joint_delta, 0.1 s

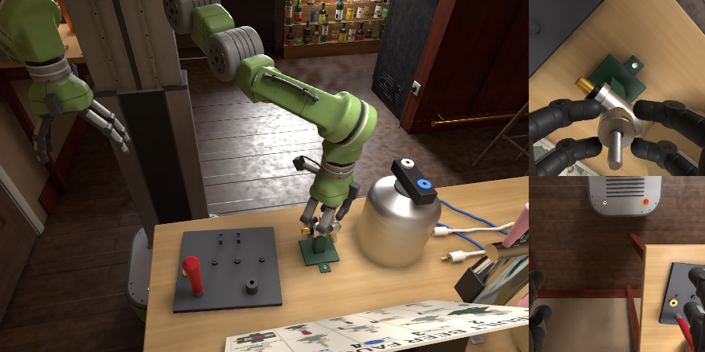R joints -31 -59 95 81 107 162 48, 314 -56 254, 0 0 -100, 0 100 0, 126, tips 18 -74 147, 18 74 147, -18 74 147, -18 -74 147. L joints 28 -8 67 36 38 -115 -40, 472 407 107, -1 0 -100, -64 77 1, 25, tips 19 20 131, 18 -20 130, -18 -20 131, -18 20 130. Torso joints 832. Base. Camera 888 189 644, -73 15 -67, 20 98 0

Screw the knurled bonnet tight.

L501490534462488524772501t500501500i500500500m500500500r500501500 B500500500
